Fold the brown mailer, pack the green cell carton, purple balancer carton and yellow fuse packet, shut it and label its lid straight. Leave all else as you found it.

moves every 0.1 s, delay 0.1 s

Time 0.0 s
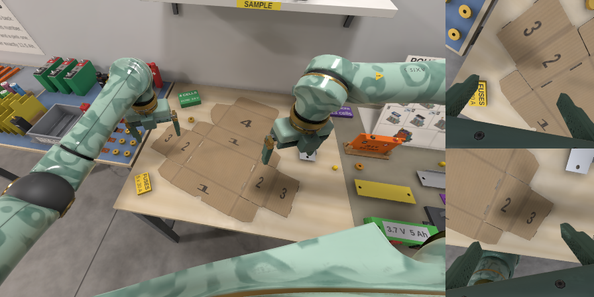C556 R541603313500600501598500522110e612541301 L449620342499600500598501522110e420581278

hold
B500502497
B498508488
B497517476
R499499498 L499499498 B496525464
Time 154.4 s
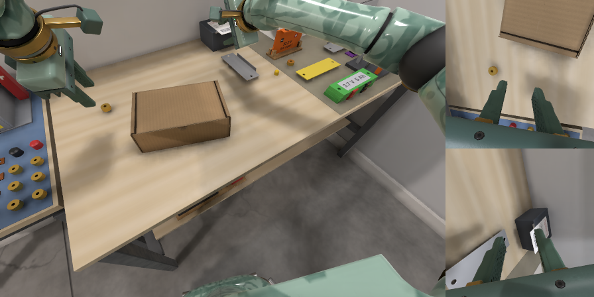C556 R500566398459556572471417548042e581539315 L431565327492594534522535409036e383512259

B518484501
B519483501
R500499499500500501500 B519483501
B519484502
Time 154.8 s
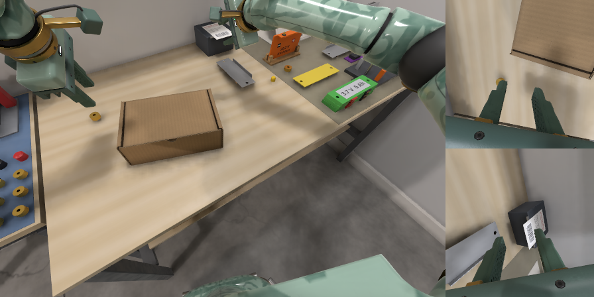C556 R500566398458556572472417548042e581539315 L430565327492594534522535409036e383512259

B518484502
R500498499 B518485501
B517486501
B515487501
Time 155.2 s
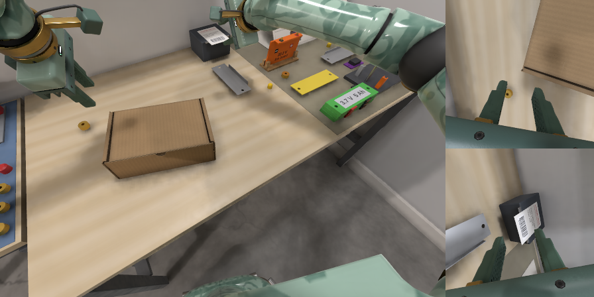C556 R500566398458556572472417548042e581539315 L430565327492594534522535409036e383512259

B513488501
B511490500
B509492500
B506495501
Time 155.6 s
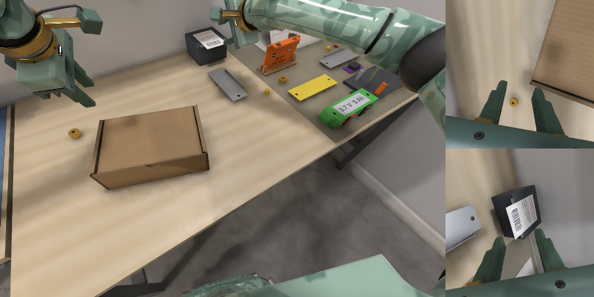C556 R500566398458556572472417548042e581539314 L430565327492594534522535409036e383512259

B504497501
hold
hold
hold
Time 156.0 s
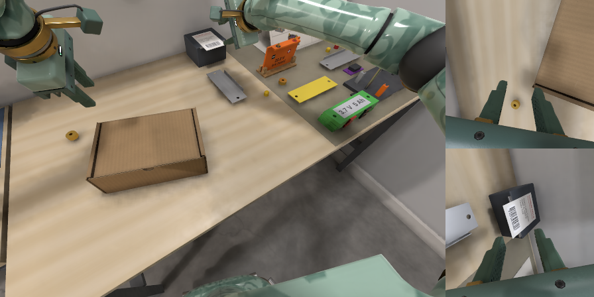C556 R500566398458556572472417548042e581539315 L431565327492594534522535409036e383512259

R498511501500500500504
R496523504500500500508
R495528506
R495526505500501500500
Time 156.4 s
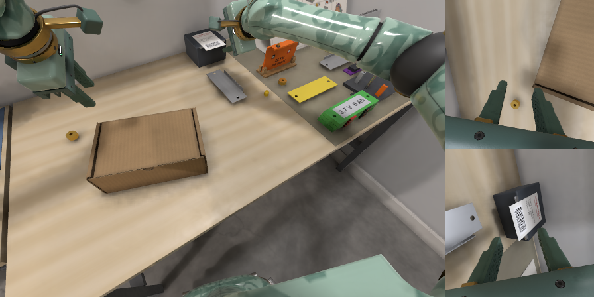C556 R499574400458556572472417548050e579543315 L431565327492594534522535409036e383512259

R497516502
hold
hold
hold
hold
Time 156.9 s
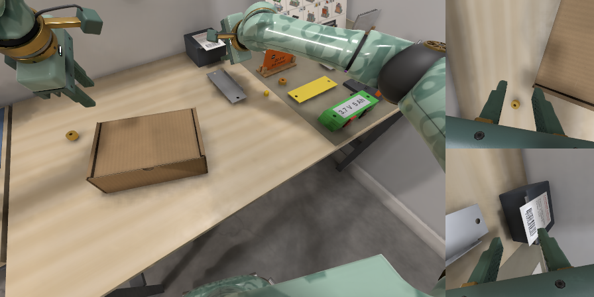C556 R498578401459556572473417549050e577546315 L431565327492594534522535409036e383512259

R497500509500499500500
R494501518500498500500
R492502520500498500500
R491503518
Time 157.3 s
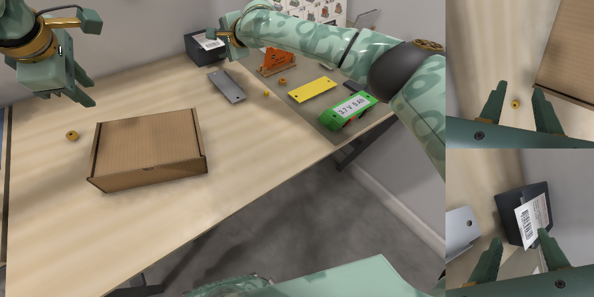C556 R496579407457556571471417548050e571545316 L431565327492594534522535409036e383512259

R491503516501499500500
R491504514
R495502509
hold
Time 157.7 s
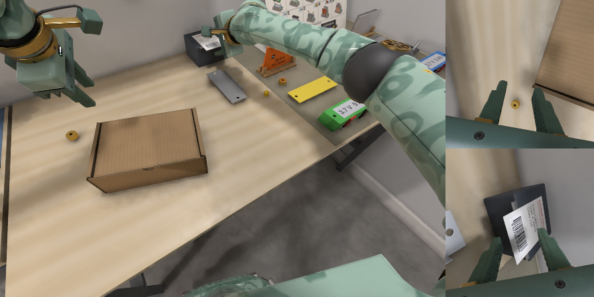C556 R492581413457556571471417548050e561546317 L431565327492594534522535409036e383512259

hold
R500499499500500500460
R500499500500500500460
R500499500500500500460
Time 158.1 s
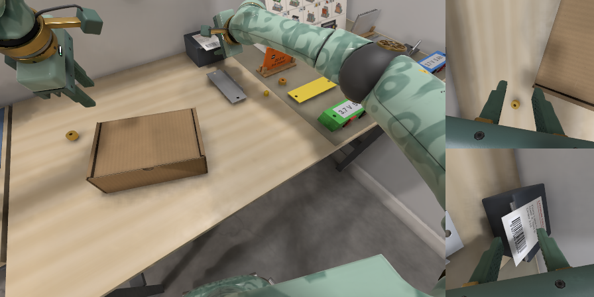C556 R492580413457556571471417548017e561546317 L431565327492594534522535409036e383512259

R500499499500500500483
R500499499
hold
hold
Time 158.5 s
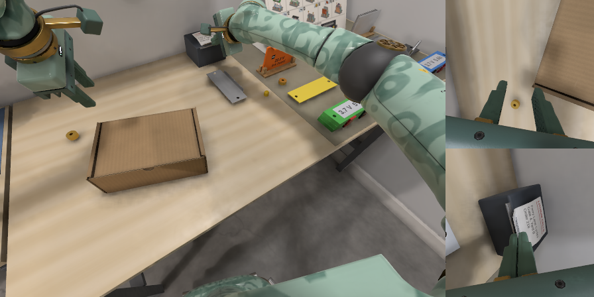C556 R492579413456554572472416547000e561546317 L430565328492594534522535409036e383512259

hold
R501500499
R500494499
R502486497
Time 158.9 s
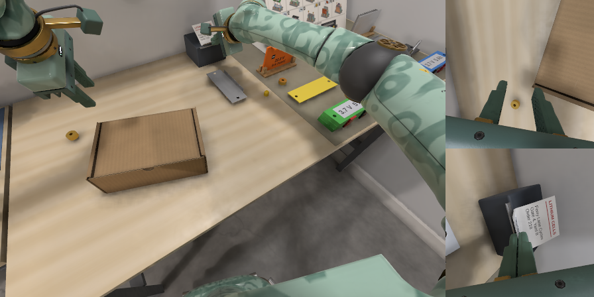C556 R492578413457555571471417547000e561545317 L431565327492594534522534409036e383512259

R503480493
R505477491
R507473489e517484500
R508470488
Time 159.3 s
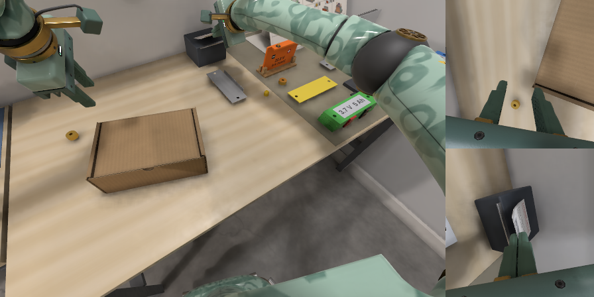C556 R494569410457556571471417548000e567540317 L431565327492594534522535409036e383512259

R509468485500500500500
R513473478503500502500
R518481471507500504500
R523492464511500507500
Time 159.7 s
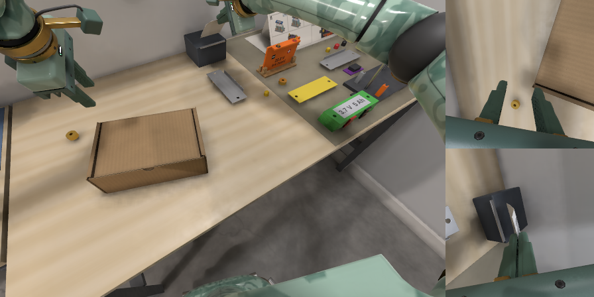C556 R500558401456551574473414543000e581537315 L431565328492594534522535409036e383512259

R523498462513500508500
R514500474509500506500
R504500490
hold
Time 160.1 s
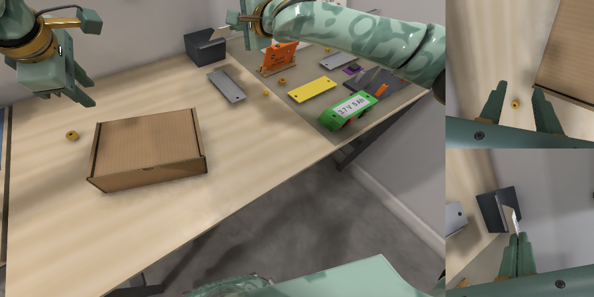C556 R506557390452537580481407532000e595543309 L430565328492594534522535409036e383512259

hold
hold
hold
hold
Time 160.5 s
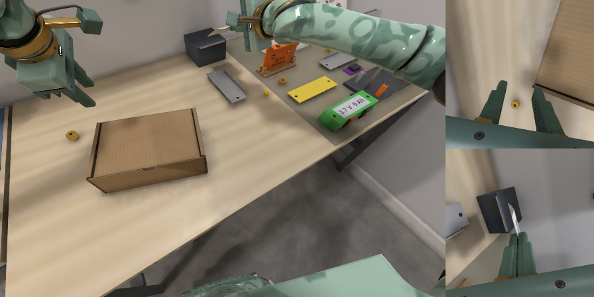C556 R506557390452537579481407532000e595543309 L430565327492594534522535409036e383512259

R501499499
hold
hold
hold
B496501500
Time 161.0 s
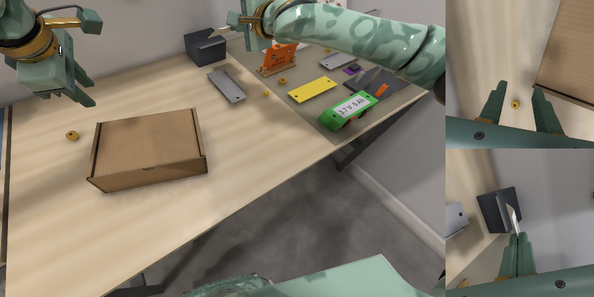C556 R506557390452537579481407532000e595543309 L431565327492594534522535409036e383512259

B485504500
R500498498 B470507499
B457510498
B449513497
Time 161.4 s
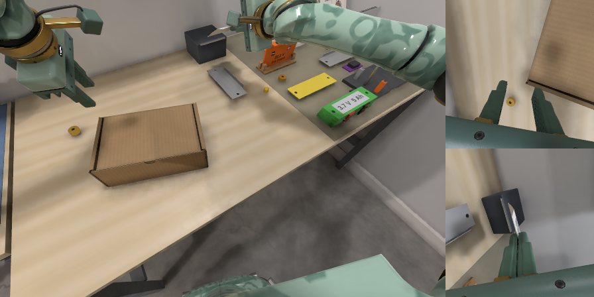C556 R506558390452538579481407532000e595542306 L431565327492594533522534409036e383512256

B447514498
B451512499
B461509499
B474506499
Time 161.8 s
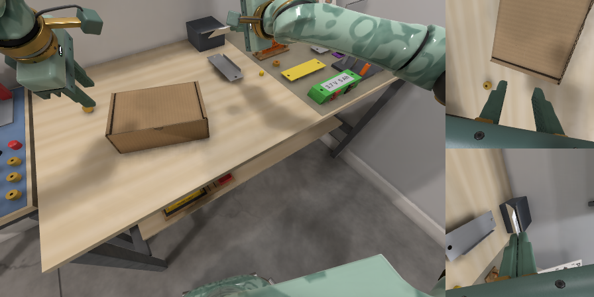C556 R506557390452537580481407532000e595543308 L431565328492594534522535409036e383512258

B489503500
hold
hold
hold
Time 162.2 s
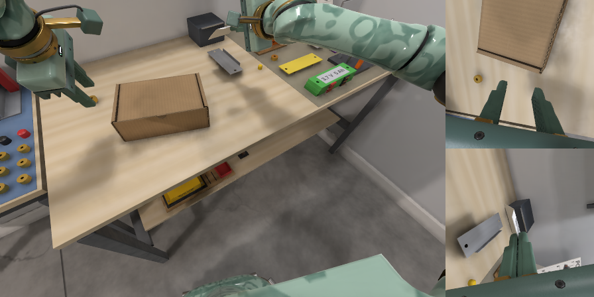C556 R506558390452538579481407532000e595543309 L431565327492594534522535409036e383512259

hold
hold
hold
R484501484500503500500 L497503509494500499500
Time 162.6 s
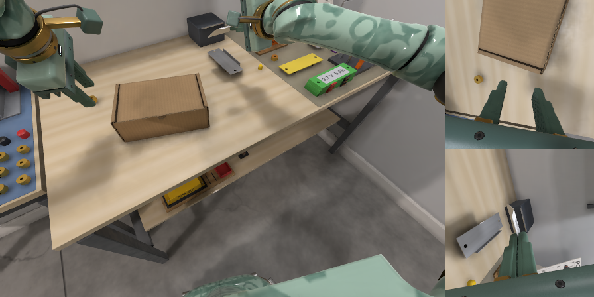C556 R506557390452537579481407532000e595543309 L431565327492594534522535409036e383512259

R469502469500506500500 L494506518487500497500
R462504464500507500500 L493508521485500496500
R462504464500507500500 L493507521485500496500
R463503463501507500500 L494506521485500497500
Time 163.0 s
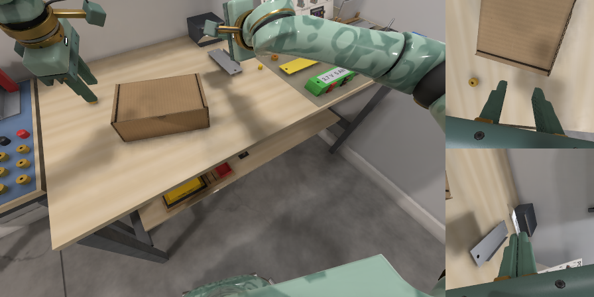C556 R494559378459538583484407534000e584547313 L428568335496599516523516404036e391514268

R463503463501507500500 L494506519487500497500
R463504464500507499500e455508507 L496504512493500498500
R463503463500507499500
R464502463500507500500 L500499499500500500500
